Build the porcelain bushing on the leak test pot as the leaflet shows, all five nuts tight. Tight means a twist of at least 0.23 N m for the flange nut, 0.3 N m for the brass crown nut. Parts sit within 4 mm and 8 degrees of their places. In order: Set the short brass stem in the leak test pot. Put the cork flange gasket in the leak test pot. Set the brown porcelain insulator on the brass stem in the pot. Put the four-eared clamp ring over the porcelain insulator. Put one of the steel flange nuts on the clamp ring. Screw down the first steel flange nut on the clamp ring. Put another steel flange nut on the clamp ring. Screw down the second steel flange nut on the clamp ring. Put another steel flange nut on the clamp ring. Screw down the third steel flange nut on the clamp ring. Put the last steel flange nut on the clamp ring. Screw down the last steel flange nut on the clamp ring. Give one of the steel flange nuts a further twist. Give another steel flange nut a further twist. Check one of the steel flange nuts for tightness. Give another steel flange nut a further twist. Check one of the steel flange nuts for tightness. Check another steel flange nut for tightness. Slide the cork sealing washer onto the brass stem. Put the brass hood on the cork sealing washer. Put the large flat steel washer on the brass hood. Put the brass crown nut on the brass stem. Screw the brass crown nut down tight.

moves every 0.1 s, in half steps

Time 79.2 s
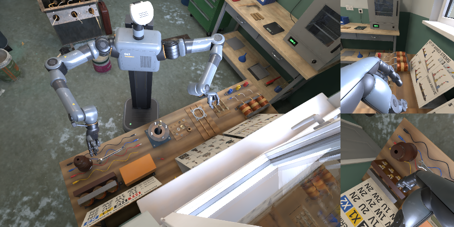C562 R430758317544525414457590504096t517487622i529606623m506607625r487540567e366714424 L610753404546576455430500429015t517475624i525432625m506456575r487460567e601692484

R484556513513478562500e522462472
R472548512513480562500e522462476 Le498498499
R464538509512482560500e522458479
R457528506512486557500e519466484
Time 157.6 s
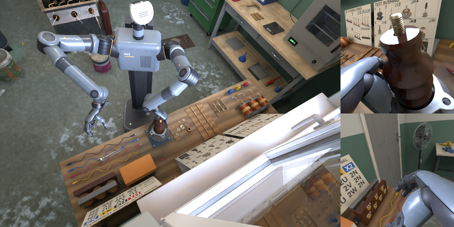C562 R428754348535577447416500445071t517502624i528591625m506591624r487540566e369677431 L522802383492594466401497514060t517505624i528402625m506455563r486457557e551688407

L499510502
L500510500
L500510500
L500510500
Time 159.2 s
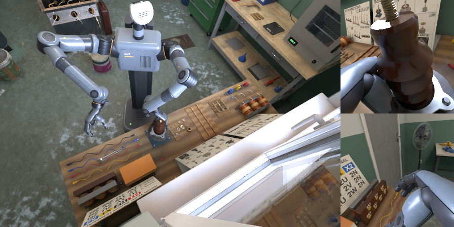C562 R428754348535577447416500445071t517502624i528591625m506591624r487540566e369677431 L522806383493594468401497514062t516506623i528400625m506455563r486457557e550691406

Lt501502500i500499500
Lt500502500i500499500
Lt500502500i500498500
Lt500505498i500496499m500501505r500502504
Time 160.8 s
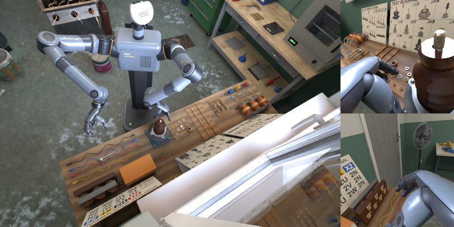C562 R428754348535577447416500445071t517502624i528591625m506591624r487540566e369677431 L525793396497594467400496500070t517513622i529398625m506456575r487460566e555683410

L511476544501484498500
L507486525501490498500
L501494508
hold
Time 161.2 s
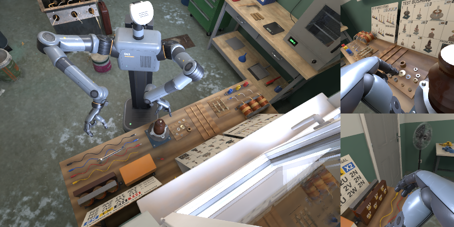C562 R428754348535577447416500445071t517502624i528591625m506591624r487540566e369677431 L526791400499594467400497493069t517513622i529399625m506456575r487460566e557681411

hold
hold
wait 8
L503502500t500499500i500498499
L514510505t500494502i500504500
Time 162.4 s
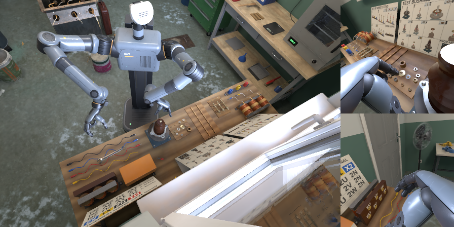C562 R428754348535577447416500445071t517502624i528591625m506591624r487540566e369677431 L527791400499594467400497493069t517513622i528400625m506456575r487460566e556682411

L529518508503504500500t500488502i499509500
L550532513507506500500t500485501i499508499
L565544518510508500500
L576552521511510498500t500492495i500506493e561532521
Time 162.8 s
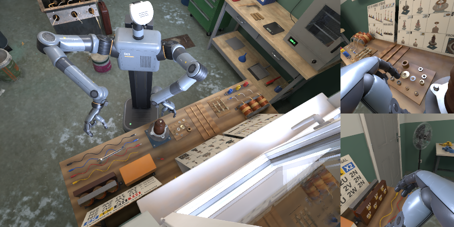C562 R428754348535577447416500445071t517502624i528591625m506591624r487540566e369677431 L538799403498596473400498498048t517497623i527410625m506456575r487460566e562684413

L580554522509510497500t500489487i499510486e585550535
L583556521508510498500t500489485i499511485e591556548
L583554521510510500500t500490489i499510490e587550561
L582554523511510498500t500490495i499510496e580550568
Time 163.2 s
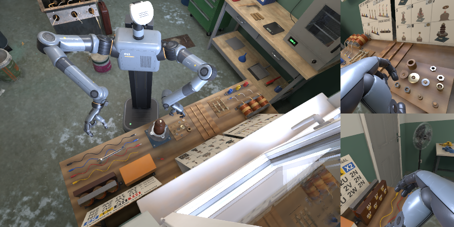C562 R428754348535577447416500445071t517502624i528591625m506591624r487540566e369677431 L556812408498598481400499506027t517484609i527425609m506456575r487460566e581695423

L580556522509510497500t500490498i499510499e566544566
L566556514507508497500t500495499i499505500e541536543
L549552507504504498500i500503500e512528511
L530546502
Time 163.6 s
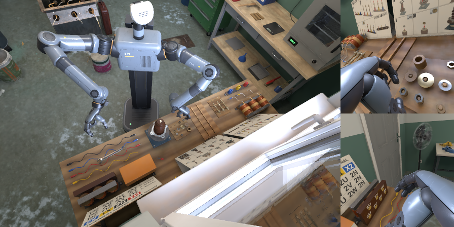C562 R428754348535577447416500445071t517502624i528591625m506591624r487540566e369677431 L570824411498599486401500511016t517477607i526432609m506456575r487460566e590703432

L515536496t500499500
L507520497t500498500
Li500503499
Li500501500
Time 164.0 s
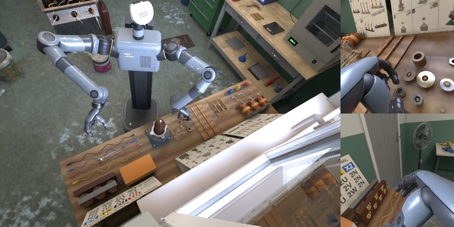C562 R428754348535577447416500445071t517502624i528591625m506591624r487540566e369677431 L571827410499599485401500511014t517475608i526434608m506456575r487460566e589706430

Lt500497499i500503499
L500500500t500499500i500499500
L504508498
L507518497500502500500i500498501
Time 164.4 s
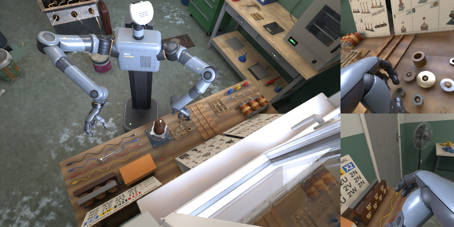C562 R428754348535577447416500445071t517502624i528591625m506591624r487540566e369677431 L572829410499599485401500511012t517474607i526434608m506456575r487460566e589706430

L506522499
L503518499
L500510500
hold
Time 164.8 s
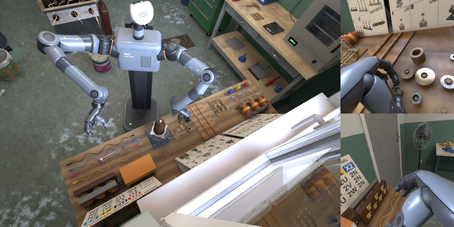C562 R428754348535577447416500445071t517502624i528591625m506591624r487540566e369677431 L572832410498599485401500512013t517474607i526433609m506456575r487460566e589709429

hold
Lt500497500i500503500
Lt500495500i500505500
Li500505500
Li500505500
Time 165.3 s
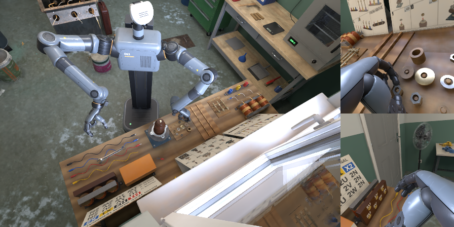C562 R428754348535577447416500445071t517502624i528591625m506591624r487540566e369677431 L572832410498599485401500512007t517470608i525438609m506456575r487460566e589709429

Li500505500
Lt500503500i500501500
Lt500500499i500502498r500500499
Lt501497498i500503497m500500497r500500497
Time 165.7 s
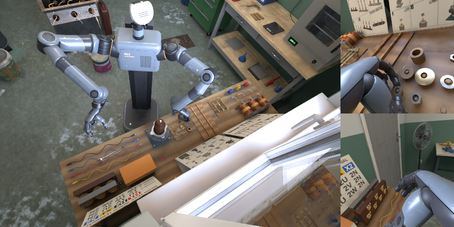C562 R428754348535577447416500445071t517502624i528591625m506591624r487540566e369677431 L572832410498599485401500512006t517471607i525440609m506456574r487460566e589709429

Lt501495497i500504497
Lt501496498m500500497r500500497
Lt501495499i500505499m500500497r500500497
Lm500500497r500500497
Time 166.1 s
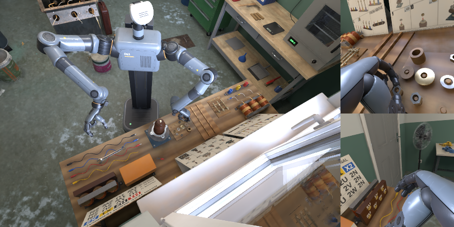C562 R428754348535577447416500445071t517502624i528591625m506591624r487540566e369677431 L572832410498599485401500512004t517469607i525441608m506456570r487460562e589709429

Lm500500497r500500497
L500498500t500494499i499506498m500500497r500500497
L500492500m500500497
L500482500t501494498m500500497r500499498
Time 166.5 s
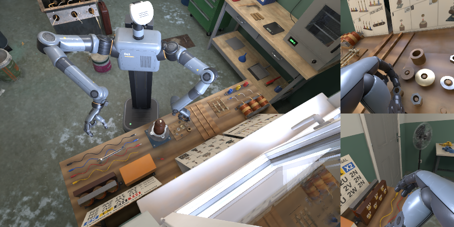C562 R428754348535577447416500445071t517502624i528591625m506591624r487540566e369677431 L572831410498599485401500512004t516469607i525442609m506456566r487460559e589709429

L500470500e517482524
L497460500500498500500m500499498r500499499e522478532
L477446501500490500500e511478520
L452438499500480500500m500499498r500499499
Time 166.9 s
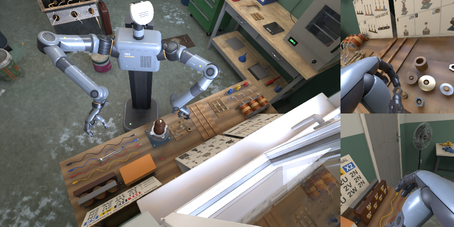C562 R428754348535577447416500445071t517502624i528591625m506591624r487540566e369677431 L569821410499599485400500506004t517469607i525442609m506455564r487458557e592704434

L429440497500472500500
L417446496500466500500
L413450495502464501500
L411452492502464501500
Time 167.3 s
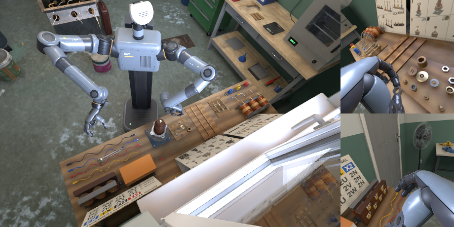C562 R428754347535577447416500445071t517502624i528591625m506591624r487540566e369677431 L551809409502599486402500482004t517469607i525442609m506455563r486458557e587703428

L411456487501462498500e448502442
L412462483501462498500e441504442
L411468474500464500500
L408472468500464500500
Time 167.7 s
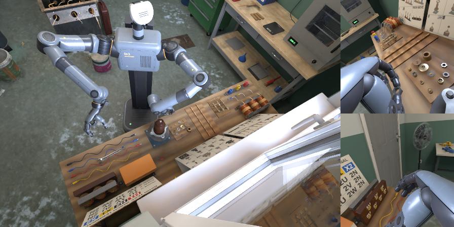C562 R428754348535577447416500445071t517502624i528591625m506591624r487540566e369677431 L532801405507599487411500455004t517469607i525442609m506455563r486458557e575705416

L410478462500464500500
L413484457499464502500
L418490453501466503500
L429498455501470503500
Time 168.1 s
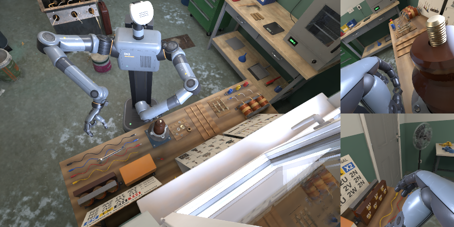C562 R428754348535577447416500445071t517502624i528591625m506591624r487540566e369677431 L514797396510599490426500433004t517469607i525442609m506455563r486458557e562710408

L462512464500482500500
L492522473
L506518487
hold
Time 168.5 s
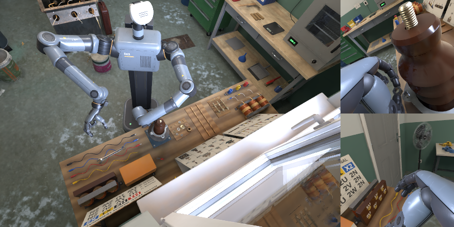C562 R428754347535577447416500445071t517502624i528591625m506591624r487540566e369677431 L511801391510599491429501429004t517469607i525442609m506455563r486458557e556714406

hold
hold
L498500499
L502504497497500500500
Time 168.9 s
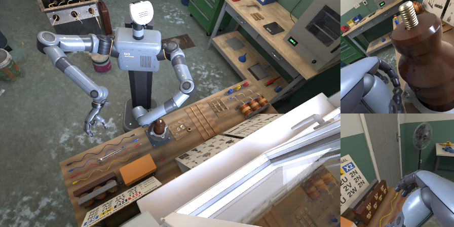C562 R428754348535577447416500445071t517502624i528591625m506591624r487540566e369677431 L511801391510599490429500430004t517469607i525442609m506455563r486458557e556714406

L503506495
L505508496497500500500
L505508496496500502500
L503510495
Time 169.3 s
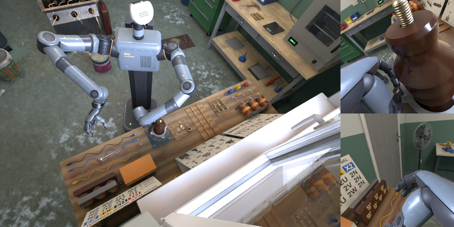C562 R428754348535577447416500445071t517502624i528591625m506591624r487540566e369677431 L512803390509599487429498429004t517469607i525442609m506455563r486458557e557714406

L502510497
L501510498
L501510498
L500512500497500500500
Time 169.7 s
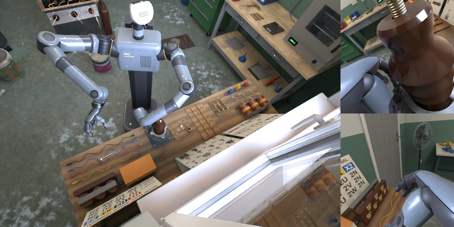C562 R428754348535577447416500445071t517502624i528591625m506591624r487540566e369677431 L512805389509599487429497429004t517469607i525442609m506455563r486458557e557716406

L500510500
L500500500500500500500
L500498500
hold
hold
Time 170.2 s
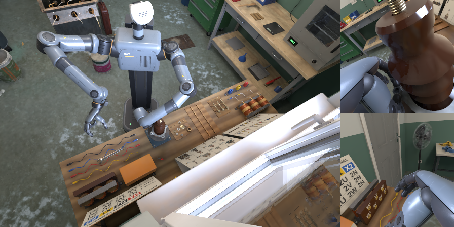C562 R428754348535577447416500445071t517502624i528591625m506591624r487540566e369677431 L512805389509599487429497429004t517469607i525442609m506455563r486458557e557716406

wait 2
L500500500500504500500
L500502500500508500500
L502502501500518500500
L502502501500528500500t502494498i499507496
